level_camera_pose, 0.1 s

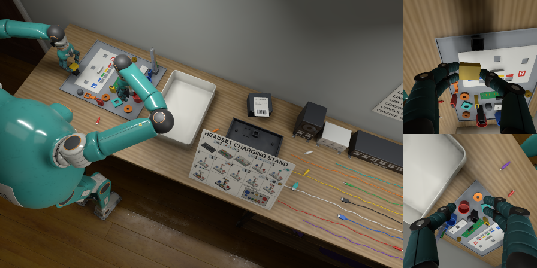R -253 1272 773, 1 100 -2, -92 1 -38, 50, tips 0 -34 146, 12 33 147, -12 33 147. L -587 1358 994, 1 100 0, 54 -1 84, 35, tips 0 26 145, 12 -26 146, -12 -26 146. Base. Camera 1492, 5 91 42, 100 -6 0
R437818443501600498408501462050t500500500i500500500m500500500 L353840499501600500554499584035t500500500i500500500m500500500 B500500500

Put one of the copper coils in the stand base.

R431833447501600500407501462050 L356835502501600501525499597020t500488496i500510498m500510498
